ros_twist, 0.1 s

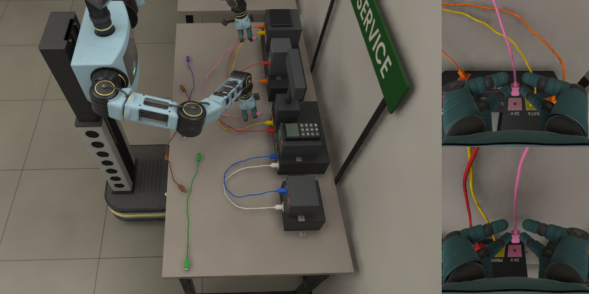R 575 -52 42, 26 0 -97, -1 100 0, 17, tips 19 -17 109, 19 17 109, -19 14 130, -19 -13 129. L 574 314 135, 26 0 -97, 1 100 0, 17, tips 19 17 109, 19 -16 109, -19 -14 130, -19 14 129. Base. Camera 415 -981 1270, 2 53 -85, 100 -3 1

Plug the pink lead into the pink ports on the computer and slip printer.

right_twist: {linear: {x: 0.000, y: -0.009, z: 0.004}, angular: {x: 0.00, y: 0.00, z: 0.00}}
right_gripper: {position: 0.018}
right_thumb: {thumb_x: 0.000, thumb_y: 0.000, thumb_z: 0.000}
right_index: {index_x: 0.000, index_y: 0.000, index_z: 0.000}
right_middle: {middle_x: 0.000, middle_y: 0.000, middle_z: 0.000}
right_ring: {ring_x: 0.000, ring_y: 0.000, ring_z: 0.000}
left_twist: {linear: {x: -0.008, y: -0.010, z: 0.000}, angular: {x: 0.00, y: 0.00, z: 0.00}}
left_gripper: {position: 0.017}
left_thumb: {thumb_x: 0.000, thumb_y: 0.000, thumb_z: 0.000}
left_index: {index_x: 0.000, index_y: 0.000, index_z: 0.000}
left_middle: {middle_x: 0.000, middle_y: 0.000, middle_z: 0.000}
left_ring: {ring_x: 0.000, ring_y: 0.000, ring_z: 0.000}
cmd_vel: {linear: {x: 0.000, y: 0.000}, angular: {z: 0.00}}
